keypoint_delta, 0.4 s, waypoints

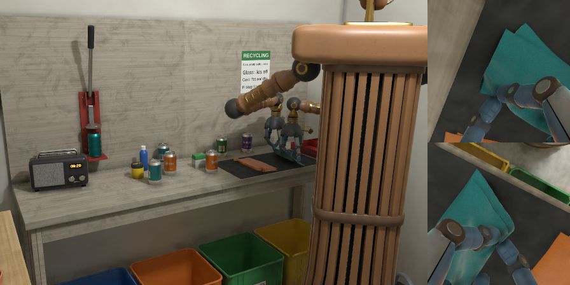R 449 669 2277, 0 100 0, -98 0 -21, 1, tips 0 -11 175, 116 0 177, 0 9 173, -116 0 177. L 380 669 2449, 0 100 0, 98 0 21, 0, tips 0 10 174, 116 0 177, 0 -9 173, -115 0 177. Base. Camera 739, 0 26 97, 100 -1 0

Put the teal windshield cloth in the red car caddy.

R513462505496500499504500502t500505497i500500500m500493496r499500500 L513462506497499498505499501t500496498i500500500m500506497r500500500 B500500500
